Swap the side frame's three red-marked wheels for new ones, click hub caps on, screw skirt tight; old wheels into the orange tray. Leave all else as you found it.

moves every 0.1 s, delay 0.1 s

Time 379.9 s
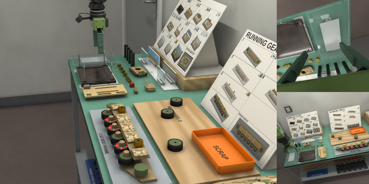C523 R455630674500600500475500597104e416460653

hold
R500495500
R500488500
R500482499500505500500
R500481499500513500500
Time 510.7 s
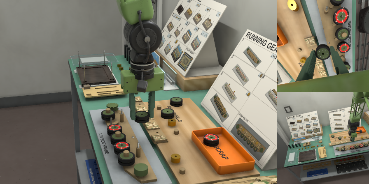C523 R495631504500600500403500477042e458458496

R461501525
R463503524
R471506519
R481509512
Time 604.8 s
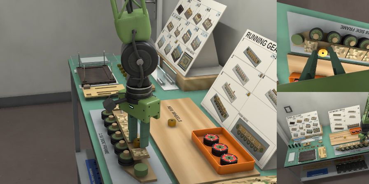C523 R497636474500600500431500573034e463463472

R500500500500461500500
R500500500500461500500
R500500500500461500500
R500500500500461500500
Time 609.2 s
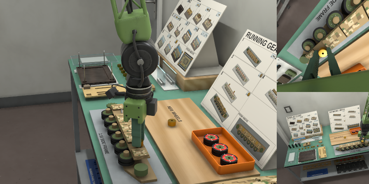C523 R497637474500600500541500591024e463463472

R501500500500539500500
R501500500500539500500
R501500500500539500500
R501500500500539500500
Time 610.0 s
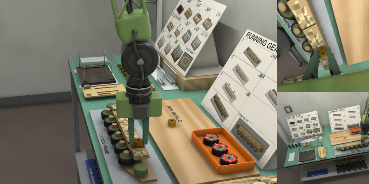C523 R497637474500600500600500502024e463463472

R500500500500539500500
R500500499500539500500
R500500499500539500500
R500500500500539500500
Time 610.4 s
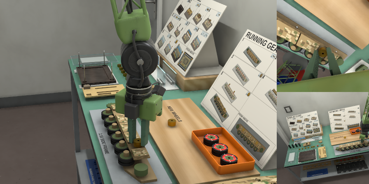C523 R497637474500600500579500439024e463463472

R500500500500539500500
R500500500500539500500
R500500499500536500500
R500500500500522500500
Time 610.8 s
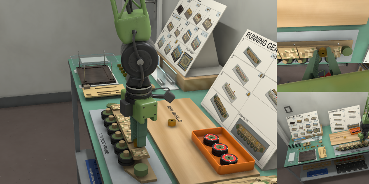C523 R497637474500600500538500408024e463463472

R500500500500508500500
hold
hold
R500500500500492500510
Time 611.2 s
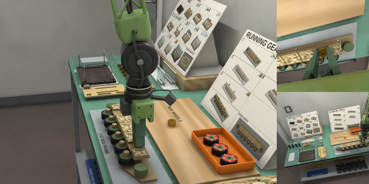C523 R497637474500600500525500403024e463463472

R500500500500482500500
R500500500500472500500
R500500500500464500500
R500500500500460500500
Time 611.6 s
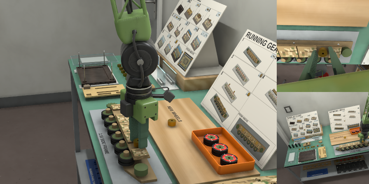C523 R497637474500600500562500421034e463463472

R500500500500459500500
R500500500500460500500
R500500500500460500500
R500500500500460500500
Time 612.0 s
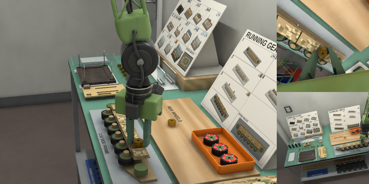C523 R497637474500600500596500472034e463463472

R500500500500461500500
R500500500500462500500
R500500500500462500500
R500500500500461500500
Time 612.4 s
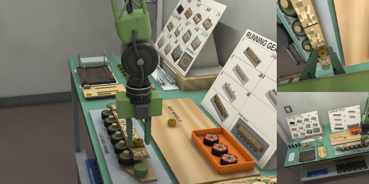C523 R497637474500600500595500531034e463463472

R500500500500461500500
R500500500500462500500
R500500500500462500500
R500500500500461500500
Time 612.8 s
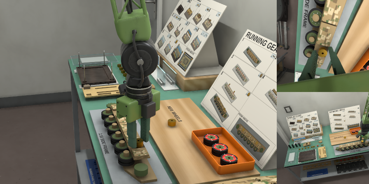C523 R497637474500600500561500579034e463463472

R500500500500461500500
R500500500500462500500
R500500500500462500500
R500500500500461500500
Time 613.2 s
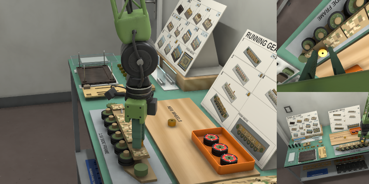C523 R497637474500600500506500600034e463463472

R500500500500461500500
R500500500500461500500
R500500500500461500500
R500500500500460500500
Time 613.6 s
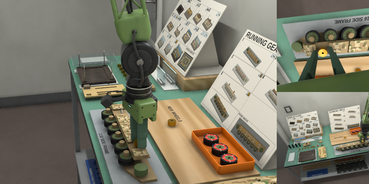C523 R497637474500600500448500585034e463463472

R500500500500459500500
R500500500500459500500
R500500500500460500500
R500500500500460500500
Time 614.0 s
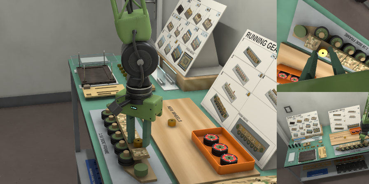C523 R497637474500600500408500539034e463463472

R500500500500460500500
R500500500500459500500
R500500499500459500500
R500500499500460500500
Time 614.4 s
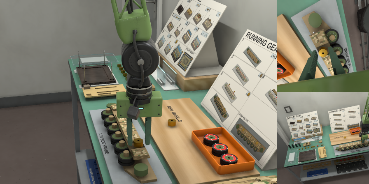C523 R497637474500600500403500477034e463463472

R500500500500460500500
R500500501500466500500
R500500500500482500500
hold
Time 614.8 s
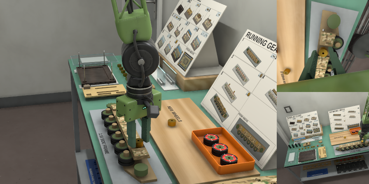C523 R497637474499600500424500435034e463463472

hold
hold
R500500500500508500466
R500500500500518500500
R500500500500526500500
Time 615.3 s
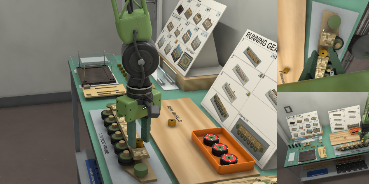C523 R497637474499600500418500442028e463463472

R500500500500532500500
R500500500500535500500
R500500500500535500500
R500500500500535500500
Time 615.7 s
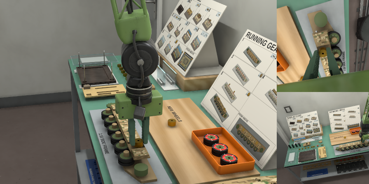C523 R497637474500600500401500488023e463463472

R500500500500535500500
R500500501500535500500
R501500501500535500500
R501500500500535500500
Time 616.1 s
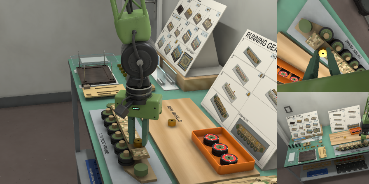C523 R497637474500600500409500541022e463463472

R501500500500536500500
R501500500500536500500
R501500500500535500500
R501500500500535500500
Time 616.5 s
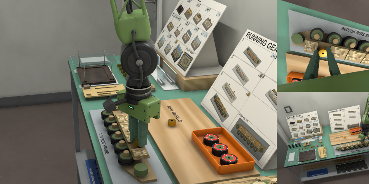C523 R497637474500600500438500579022e463463472

R501500500500534500500
R501500500500531500500
R501500500500527500500
R501500500500525500500
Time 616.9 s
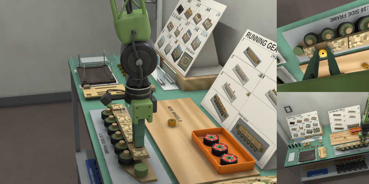C523 R497637474500600500485500599022e463463472

R501500500500525500500
R501500500500525500500
R501500500500525500500
R501500500500525500500
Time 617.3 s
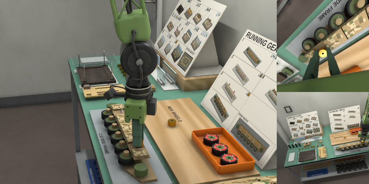C523 R497637474500600500528500596022e463463472

R501500500500525500500
R501500500500525500500
R501500499500525500500
R501500499500525500500
